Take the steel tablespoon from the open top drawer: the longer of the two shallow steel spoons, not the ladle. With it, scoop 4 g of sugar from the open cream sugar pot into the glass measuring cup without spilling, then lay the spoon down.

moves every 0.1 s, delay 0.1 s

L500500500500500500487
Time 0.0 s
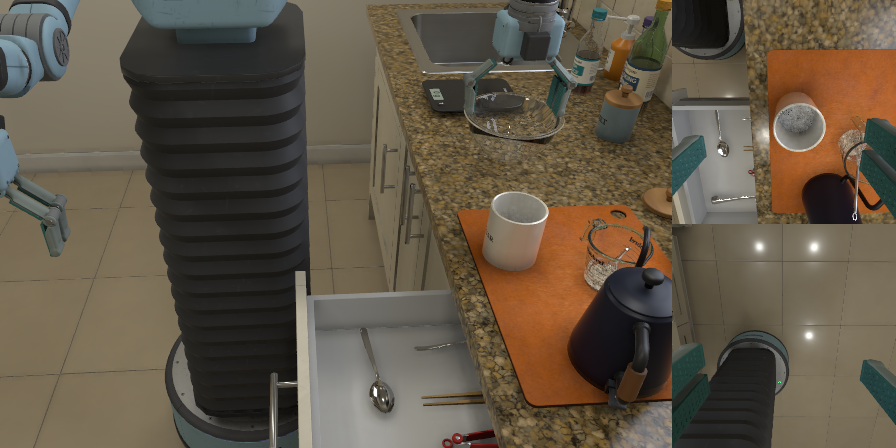C538 R406618387500600500400500494120e403580443 L572609457500600500600500506120e574540516

L495505499498501500500
L489513498495502499474
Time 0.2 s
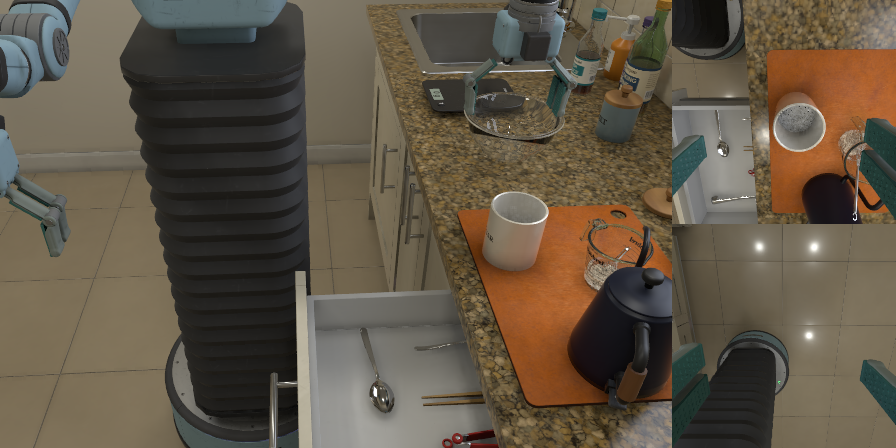C538 R406618386500600500400500494120e403579443 L571610456500600499600500506111e575542516

L482520494492502500500
L477525489490502502483
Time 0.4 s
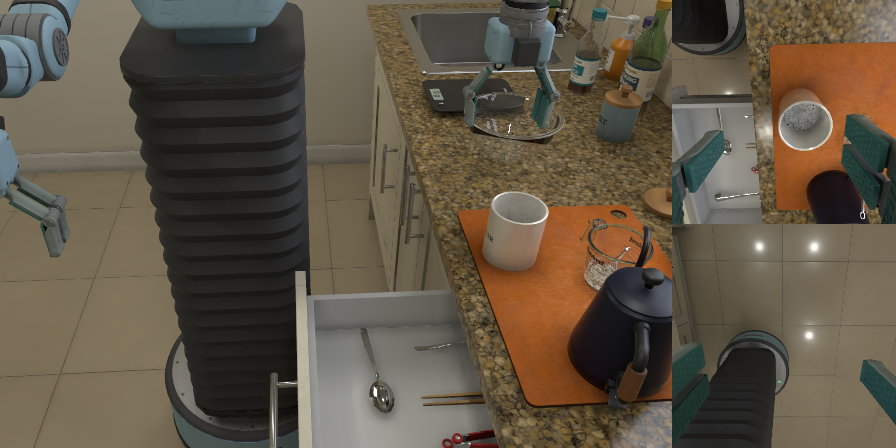C538 R406618386500600500400500494120e403579443 L568614455500600493600500504094e577550518

L473529488492502505500e499500494
L469533491497501508500e492459476
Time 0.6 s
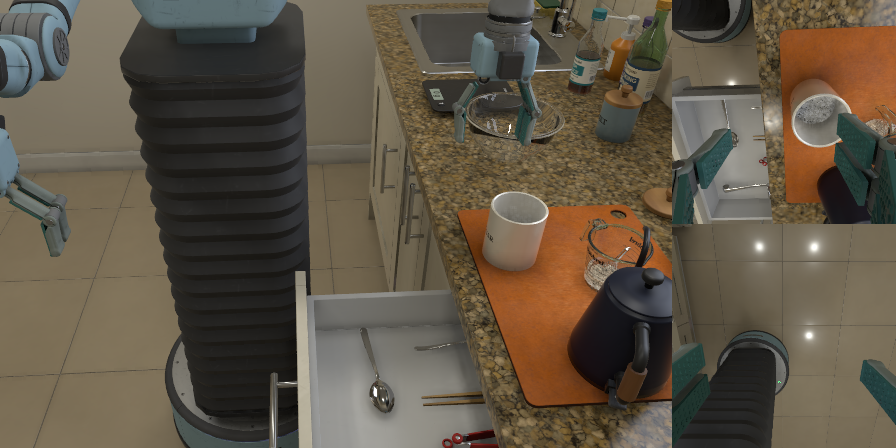C538 R406618387500600500400500494120e403579443 L562621453497599487600503503080e577552518

L465535495501499508487
L460538497502498505500
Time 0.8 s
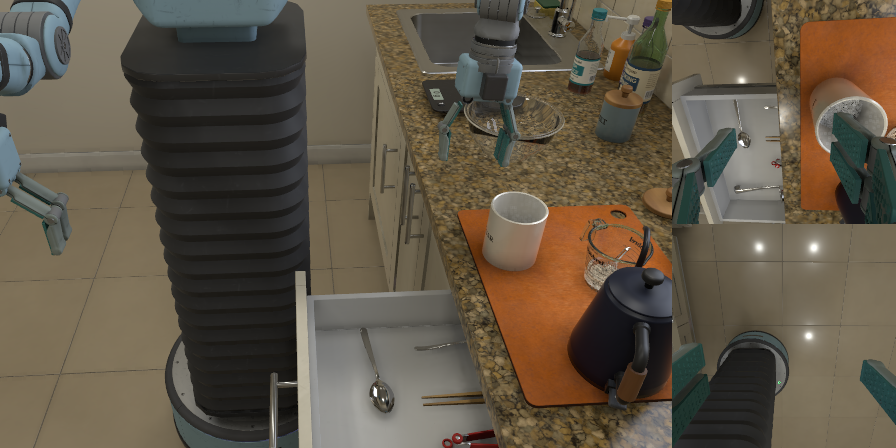C538 R407618387500600500400500494120e403580443 L555629452492599488600508503072e573541508

L459538498501497502481
L464533496499495500500
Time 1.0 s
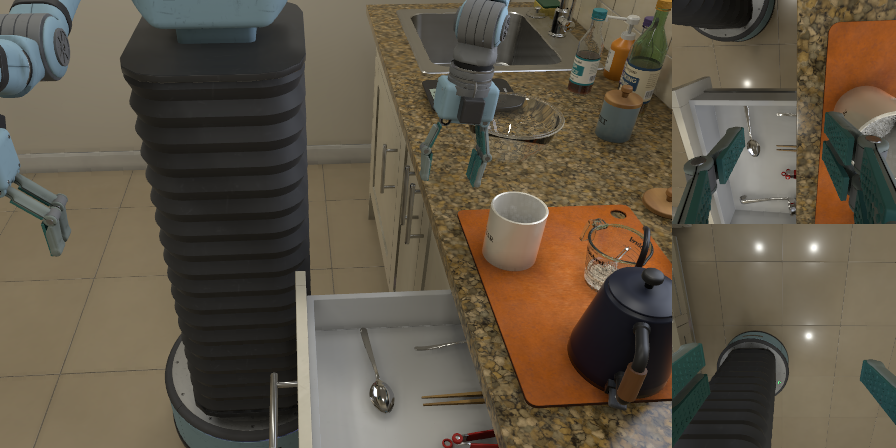C538 R406618386500600500400500494120e403580443 L546637452492599490599509506059e566534493

L468527493496493500481
L472526488495494501500
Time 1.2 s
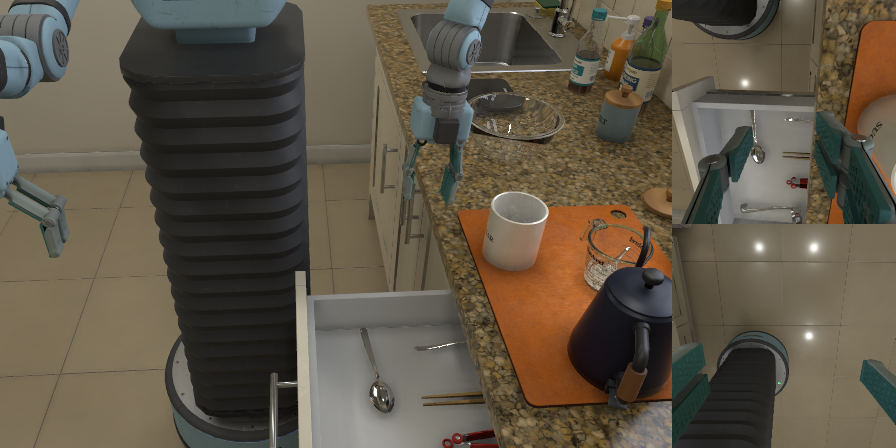C538 R406618386500600500400500494120e403580443 L540644450494599488599507511045e559533480

L475526484496495502500
L483518488
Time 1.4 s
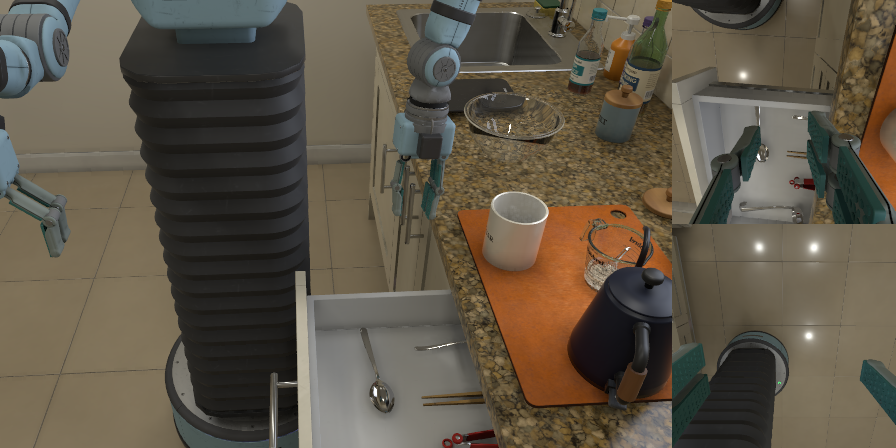C538 R406618387500600500400500494120e403580443 L534650447494599486599508514040e549535469

L493506495
L499500499499500502500
